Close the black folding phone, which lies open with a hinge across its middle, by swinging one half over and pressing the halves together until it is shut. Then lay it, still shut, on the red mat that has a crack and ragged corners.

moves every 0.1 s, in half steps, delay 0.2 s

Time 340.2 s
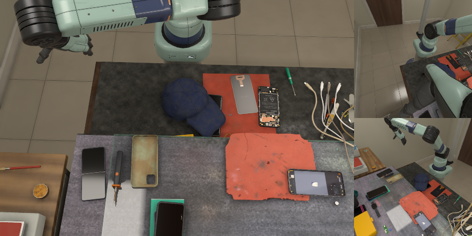C564 R425674383451587502564534569096t515488623i521606624m504606625r487607622l472604602e522636393

hold
Rm500498500
Ri498500500m500481499r500489501l500498501
Ri496500500m500456485r500458494l502476507
Ri495500500m502446462r502437467l506446496
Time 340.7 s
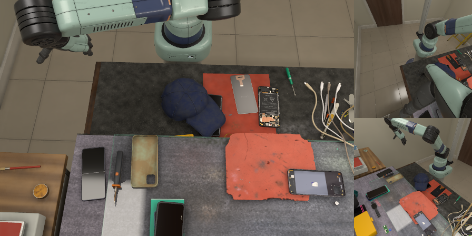C564 R425674383451587502564534569096t515488623i521606624m504604625r487606622l472604602e522636393

Rm502461457r503451448l507440468
Ri498500500m502484471l505464455
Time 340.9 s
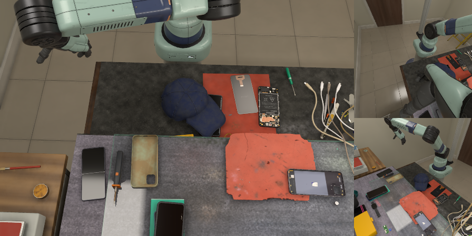C564 R425674383451587502564534569085t515488623i518605624m504570616r487574619l473587608e522636393

Rl501491466
Rm500499494l500501485
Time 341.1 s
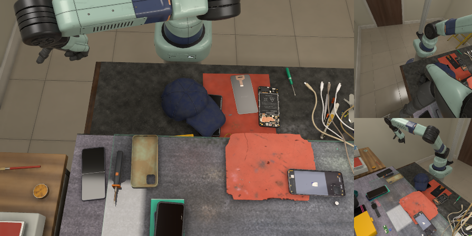C564 R425674383451587502564534569072t515488623i516604624m506545584r490540579l478540585e522636393

Rt500501500i500499500m500500495r500501495
R503504490498490501500t500512501i500489501l500500497
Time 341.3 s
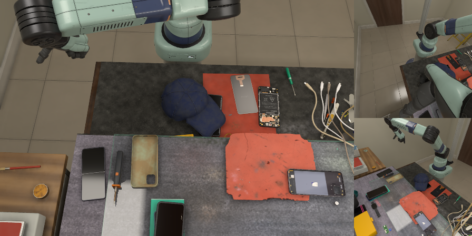C564 R425674383451587502564534569071t515488623i515605624m506543579r490539571l479538563e522636393

R506512475496474505500t500515501i500487501
R513522452495452509500t500514501i500485501
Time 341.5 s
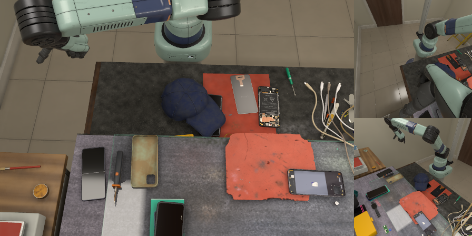C564 R425674383451587502564534569069t515489623i515604624m506543575r490540568l479539561e522636393

R517534431494432515500t500512500i500488500
R520544418493418518500t500509500i500490500m500500499r500500499
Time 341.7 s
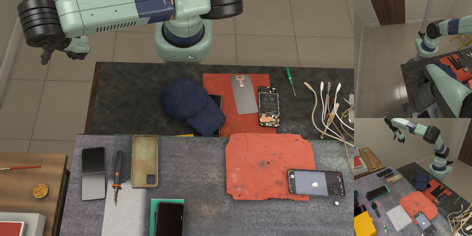C564 R425675381450586498558536573052t515501624i515593625m506543574r490540566l478539559e524636393

R521552413493410521500t500505500i500496500m500500501r500501500
R520558411496408524500t500510500i500490500m500500499r500500499l501501499
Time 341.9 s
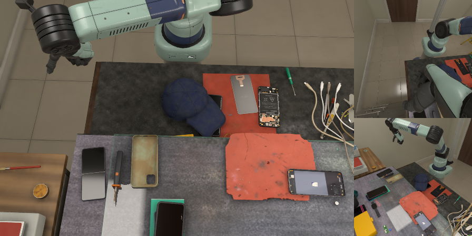C564 R426678375448584486542539582041t515508624i515585625m506543574r490540566l478539559e529635395

R518564413497408525500t500501500i500501500m500500501r500500501l501500500
R518566415501408527500t500498500
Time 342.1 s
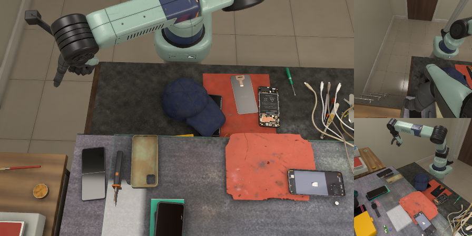C564 R428682367449581472519543589037t515511624i515582625m506543574r490540566l478539559e535634399

R518570418502408529500l500500501
R516572419504408532500
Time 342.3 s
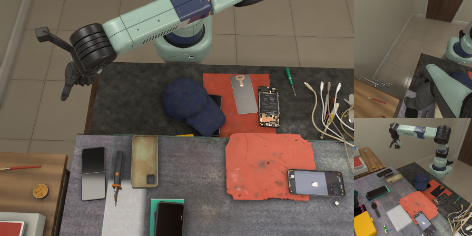C564 R430687360452577459493544590033t515514625i515580625m506543574r490540566l479539559e541634402

R514576421507408532500
R514578423509410534500
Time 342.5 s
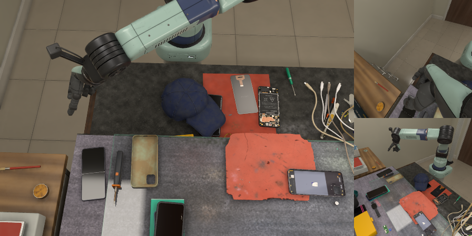C564 R431692353458574448468541585037t515511625i515583625m506543575r490540566l479539560e544633405

R514580423510410535500
R512580425513412536500
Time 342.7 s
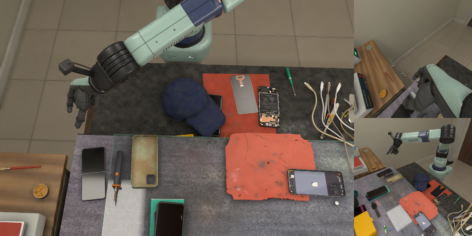C564 R432698346466572439444536574037t515511625i515583625m506543575r490540567l479539560e546632408

R511582426517412535500
R510582424522412531500
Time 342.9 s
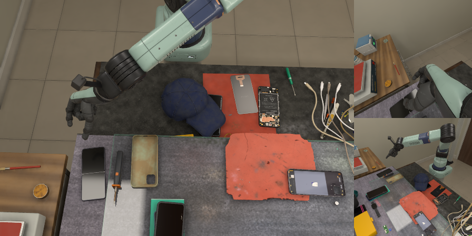C564 R434705340475571434424528559037t515511625i515583625m506543575r490540567l479539560e545631409

R508584425525412526500
R508586425526418523500
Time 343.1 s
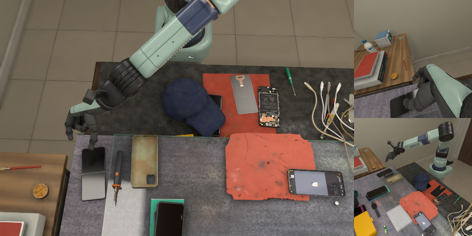C564 R435711334484572433410517540037t515511625i515583625m506543575r490540567l479539560e542629408

R507588424523426520500
R508582428517444515500
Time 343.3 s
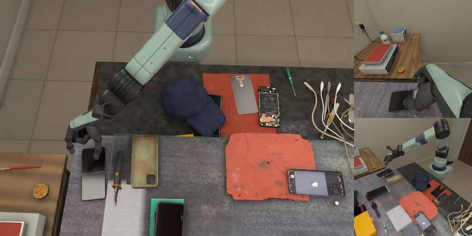C564 R436718328494576436402508519037t515511625i515583625m506543575r490540567l479539560e533627407

R506572442
R504552459
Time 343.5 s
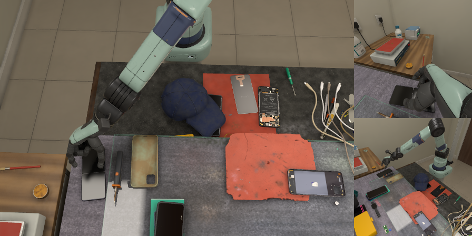C564 R437726322502580440400502499037t515511625i515583625m506543575r490540567l479539560e523625405

R501532479
hold
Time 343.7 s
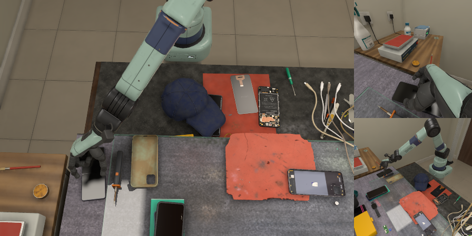C564 R438731318506582443401500490037t515511625i515583625m506543575r490540567l479539560e516627401

hold
hold
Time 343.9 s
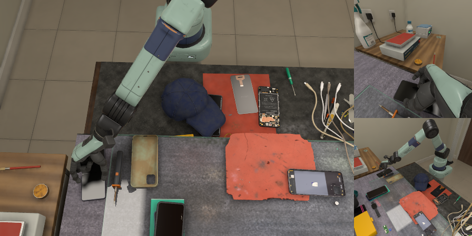C564 R438734316506582443401500489037t515511625i515583625m506543575r490540567l479539560e515629398

hold
R500502500
R500506503
R498510504
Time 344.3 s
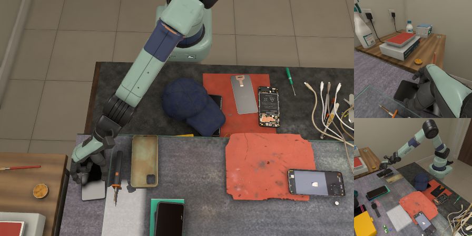C564 R438734316506582443401500489037t515511625i515583625m506543575r490540567l479539560e514629398

R499512506
R499512506
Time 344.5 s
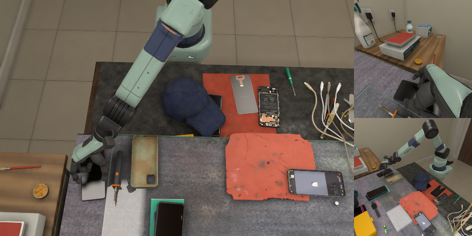C564 R438734316506582443401500489037t515511625i515583625m506543575r490540567l479539560e514629398

R499512506
R499512506
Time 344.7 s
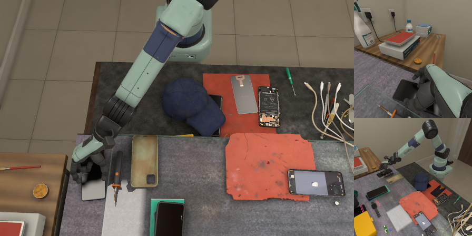C564 R438735316506582443401500489037t515511625i515583625m506543575r490540567l479539560e514630398

R499512506
R499512506
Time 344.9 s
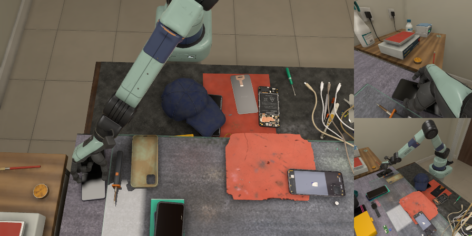C564 R438736317506582443401500489037t515511625i515583625m506543575r490540567l479539560e514630397

R498512504
R500512503
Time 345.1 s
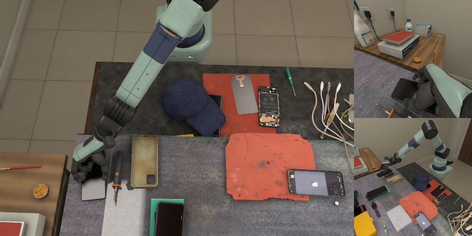C564 R438737317506582443401500489037t515511625i515583625m506543575r490540567l479539560e514630397

R498512501
R500512500
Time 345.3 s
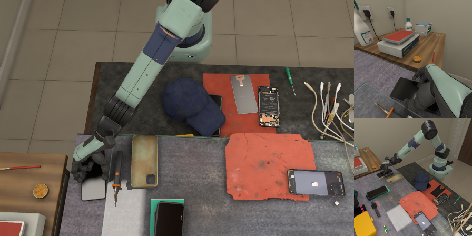C564 R438738318506582443401500489037t515511625i515583625m506543575r490540567l479539560e513630397

R498512501
R500512500
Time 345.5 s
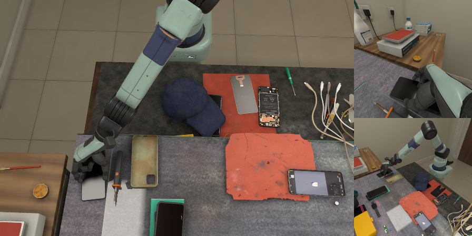C564 R438739318506582443401500489037t515511625i515583625m506543575r490540567l479539560e513631396

R500512500
R500512500
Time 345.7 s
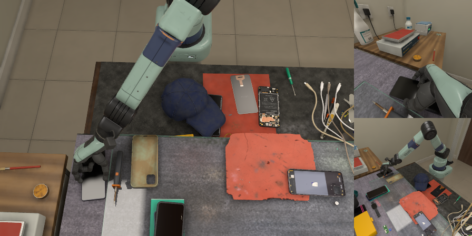C564 R438740318506582443401500489037t515511625i515583625m506543575r490540567l479539560e513631396

R500512500
R500500500i499500500
